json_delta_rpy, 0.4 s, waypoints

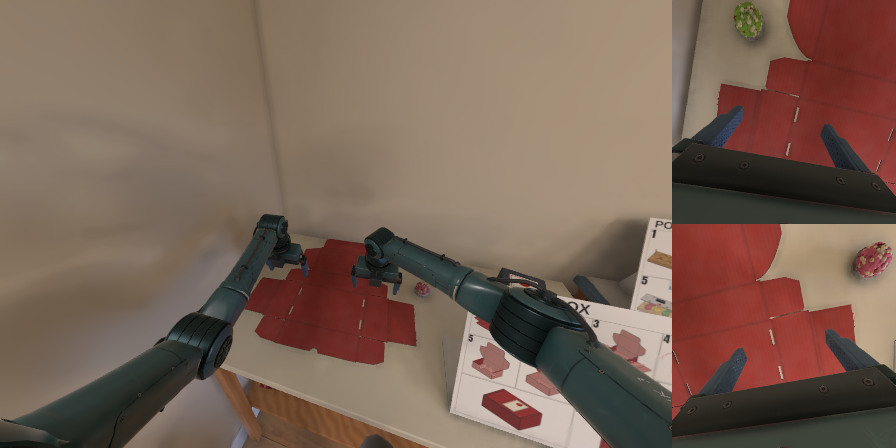R 615 -32 872, 24 -2 -97, -8 -100 0, 110. L 642 251 879, 25 -1 -97, -9 -100 -1, 109. Base. Camera 118 13 1396, 84 13 -52, 15 -99 0

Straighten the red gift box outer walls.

{"right": {"position": {"x": -0.6, "y": -1.3, "z": -46.3}, "rotation": {"roll": -0.1, "pitch": 0.4, "yaw": -0.1}, "grip": 0.53}, "left": {"position": {"x": -1.4, "y": -0.4, "z": -47.0}, "rotation": {"roll": 0.0, "pitch": 0.4, "yaw": 0.2}, "grip": 0.50}}
